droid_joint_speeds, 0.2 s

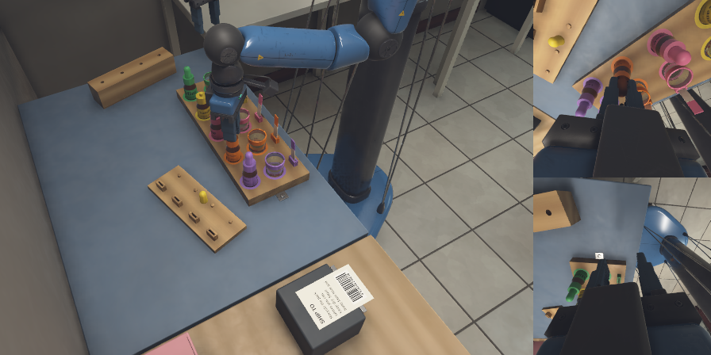R joints 6 -19 127 0 -109 69, 308 -239 144, 0 0 -100, -97 -26 0, 46. L joints -13 0 104 0 -103 -32, 423 135 109, 0 0 -100, -71 -71 -1, 15. Torso joints 832. Base. Camera 695 777 792, -31 -55 -77, -87 49 0

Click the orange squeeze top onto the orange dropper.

[0.01, -0.03, 0.03, 0.00, 0.01, -0.01, 0.51, -0.01, -0.02, 0.12, 0.00, -0.09, 0.01, 1.00, 0.001, 0.000, 0.000, 0.00]
